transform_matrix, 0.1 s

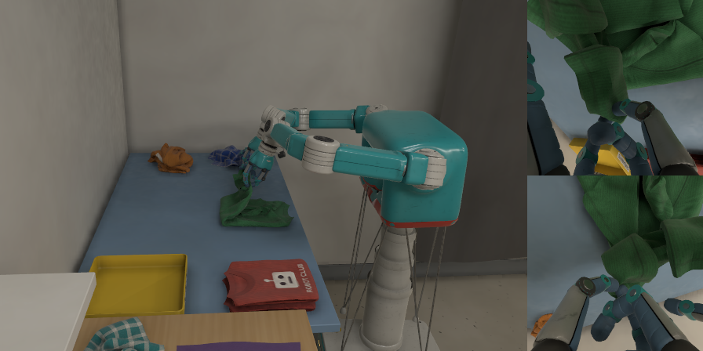R 557 -112 144, 38 4 -92, 83 42 36, 0, tips 0 -4 120, -17 0 79, 0 10 124, -98 0 106. L 552 31 143, 38 4 -93, -84 -42 -36, 1, tips 0 5 121, 99 0 106, 0 -10 124, 17 0 79. Base. Camera 572 1497 786, -4 -92 -38, -100 3 4
right matrix: -0.405 0.831 0.382 0.557 0.906 0.422 0.041 -0.112 -0.127 0.362 -0.923 0.144; gripper: 0.000; thumb: 0.000 -0.004 0.120; index: -0.017 0.000 0.079; middle: 0.000 0.010 0.124; ring: -0.098 0.000 0.106
left matrix: 0.398 -0.836 0.377 0.552 -0.909 -0.416 0.038 0.031 0.125 -0.357 -0.926 0.143; gripper: 0.001; thumb: 0.000 0.005 0.121; index: 0.099 0.000 0.106; middle: 0.000 -0.010 0.124; ring: 0.017 0.000 0.079
base: 0.000 0.000 0.000

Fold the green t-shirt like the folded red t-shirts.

right matrix: -0.397 0.806 0.439 0.549 0.906 0.420 0.048 -0.112 -0.146 0.417 -0.897 0.137; thumb: 0.000 -0.001 0.119; index: -0.017 0.000 0.080; middle: 0.000 0.001 0.119
left matrix: 0.389 -0.812 0.435 0.543 -0.910 -0.411 0.045 0.036 0.142 -0.413 -0.899 0.136; gripper: 0.000; thumb: 0.000 0.000 0.118; index: 0.098 0.000 0.106; middle: 0.000 -0.002 0.120; ring: 0.017 0.000 0.080
